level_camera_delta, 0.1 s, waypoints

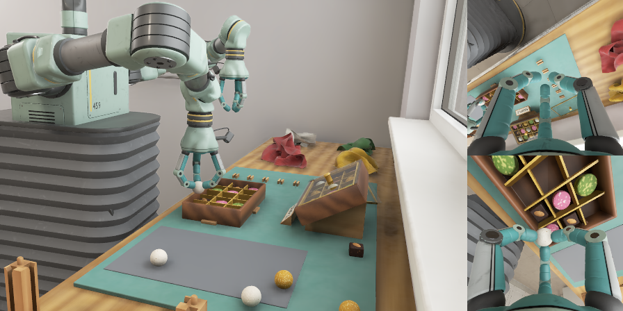R -74 307 990, 0 100 0, 17 0 -98, 23, tips 0 -22 132, 16 9 133, -15 8 133. L 4 154 1382, 0 100 0, 31 0 95, 15, tips 0 15 147, 14 -8 147, -13 -8 147. Base. Camera 384, 1 22 97, 100 -4 0

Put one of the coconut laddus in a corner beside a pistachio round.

R534501591501480500485t500503498i496498498m503498498 L500499499500500500501t500501500i499501500m501501500 B500501500
